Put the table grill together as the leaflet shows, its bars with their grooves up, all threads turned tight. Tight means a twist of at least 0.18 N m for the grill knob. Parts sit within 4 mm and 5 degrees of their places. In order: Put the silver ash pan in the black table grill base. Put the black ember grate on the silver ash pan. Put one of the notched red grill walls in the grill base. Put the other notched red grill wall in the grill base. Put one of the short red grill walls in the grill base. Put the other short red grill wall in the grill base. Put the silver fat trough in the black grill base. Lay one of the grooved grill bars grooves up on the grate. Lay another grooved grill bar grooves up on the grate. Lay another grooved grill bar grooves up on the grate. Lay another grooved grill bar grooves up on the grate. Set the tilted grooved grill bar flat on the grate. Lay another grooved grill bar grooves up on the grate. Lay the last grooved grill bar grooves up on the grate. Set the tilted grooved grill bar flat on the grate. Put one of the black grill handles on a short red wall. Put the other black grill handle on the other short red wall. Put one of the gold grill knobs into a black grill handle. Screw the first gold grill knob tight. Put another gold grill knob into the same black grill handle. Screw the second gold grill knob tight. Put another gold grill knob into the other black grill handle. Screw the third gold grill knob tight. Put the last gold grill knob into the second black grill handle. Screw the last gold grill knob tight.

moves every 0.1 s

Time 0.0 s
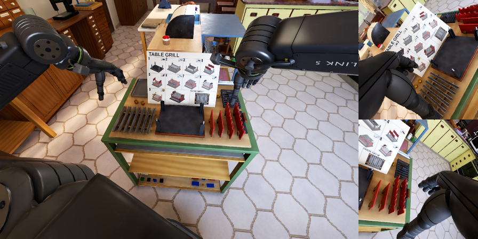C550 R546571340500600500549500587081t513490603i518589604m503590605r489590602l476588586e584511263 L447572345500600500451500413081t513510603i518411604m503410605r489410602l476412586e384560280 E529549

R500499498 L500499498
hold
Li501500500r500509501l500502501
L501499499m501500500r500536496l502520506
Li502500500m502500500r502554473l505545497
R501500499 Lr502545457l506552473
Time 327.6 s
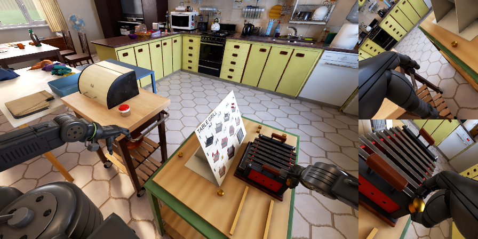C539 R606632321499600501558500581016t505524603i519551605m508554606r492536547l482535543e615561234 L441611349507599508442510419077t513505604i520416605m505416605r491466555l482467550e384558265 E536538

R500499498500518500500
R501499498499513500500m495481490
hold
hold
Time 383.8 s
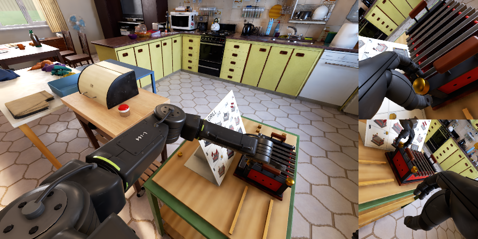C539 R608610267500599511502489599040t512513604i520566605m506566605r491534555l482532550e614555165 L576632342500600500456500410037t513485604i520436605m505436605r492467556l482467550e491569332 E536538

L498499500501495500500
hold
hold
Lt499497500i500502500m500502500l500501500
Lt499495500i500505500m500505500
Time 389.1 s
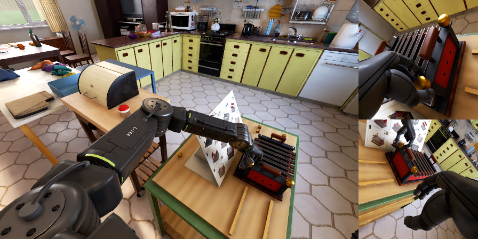C539 R609611266500599511502489599040t512513604i520566605m506566605r491534555l482532550e614555165 L576632342500600500403500474023t521480604i522441606m503447604r491464547l482465543e481566335 E536538

Lt493506500m503484500r500502506l500502504
Lt496502500i499498500m502495500r500500504l500501502
Lt498499500r500500503l500500501
Lm500503501r500500502l500500501
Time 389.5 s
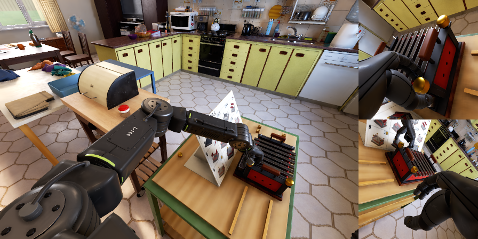C539 R608611267500599511502489599040t512513604i520566605m506566605r491534555l482532550e614555165 L576632342500600501403500474038t514486604i521436606m505435605r491465553l482467547e481566335 E536538

L498499500500491500500
L498500499500476500500t499500500r500500502l500500501
L499500499500462500500l501500501
L499499500500455500500r500500501l501500501e517505494
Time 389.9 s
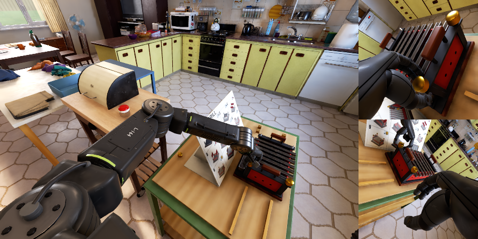C539 R609611266500599511502489599040t512513604i520566605m506566605r491534555l482532550e614555165 L576633342499600500412499453036t513485605i520436606m505436606r492466555l482467548e482567335 E536538

L500498500500452500500r500501501l501500501
L499498500501452500500l500500502
L499499499501461500500
L499499500501476500500
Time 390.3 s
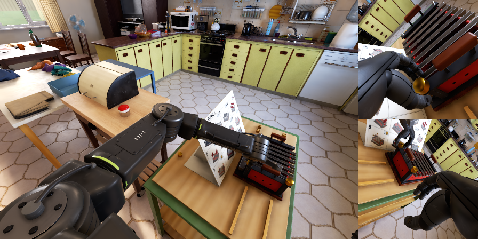C539 R608610267500599511502489599040t512513604i520566605m506566605r491534555l482532550e614555165 L576632342500600499450499413036t513485605i520436606m505436606r492466556l482467550e490569332 E536538

L499499500501490500500
L498499500
hold
hold
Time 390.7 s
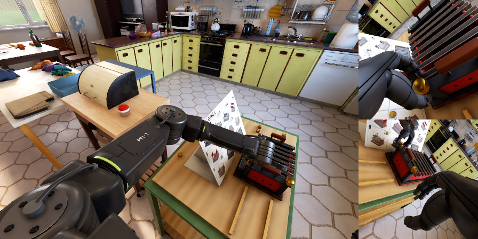C539 R608610267500599511502489599040t512513604i520566605m506566605r491534555l482532550e614555165 L576632342500600500458500409036t513485605i520436606m505436606r492466556l482467550e492569331 E536538

Lt500495500i499506500m500506500
hold
L499499500t500495500i500507500m500506500
Lt500495500i500507500m500506500
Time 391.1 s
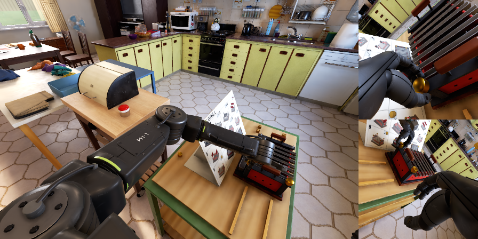C539 R608610267500599511502489599040t512513604i520566605m506566605r491534555l482532550e614555165 L575632342500600500458500409026t513481605i520442606m505442606r492466556l482467550e492569331 E536538

Lt500496500i500506500m501506500
Lt500501500i500507500m501506500
Li500503500m500506500
Lt501493499i500505499m500503499
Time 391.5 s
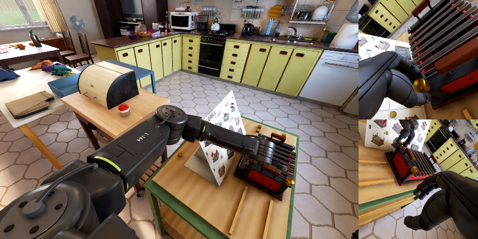C539 R608610267500599511502489599040t512513604i520566605m506566605r491534555l482532550e614555165 L576632343500600500458500409021t512481605i520447606m506448606r492466556l482467550e492569331 E536538

Lt502479494i498509496m499507496r500500498l500500498
Lt503468488i497515494m499512493l501500498
Lt504466485i497517493m499514492r500500497
Lt505467486m499515493l501500498
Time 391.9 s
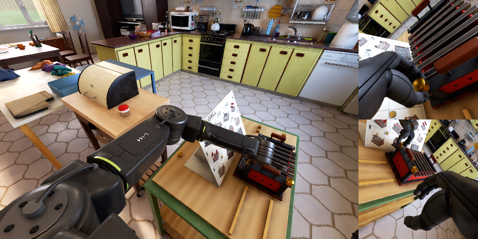C539 R608610267500599511502489599040t512513604i520566605m506566605r491534555l482532550e614555165 L576632342500600500458500409016t511477604i520448606m505449605r492467554l482467548e492570331 E536538

Li497518493r500500498
Lr500500498l500500498
Lr500500498l500500498
hold
L498499500500503500500r500500498l500499498
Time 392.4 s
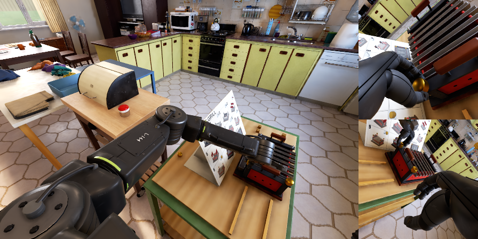C539 R608610267500599511502489599040t512513604i520566605m506566605r491534555l482532550e614555166 L576632342500600500457500410016t510478604i518448606m503450605r492467551l482467546e492570331 E536538

L498499500500508500500
L498499500500514500500e493496504
L498499500500516500500r500499498l500499498
L498499500500518500500
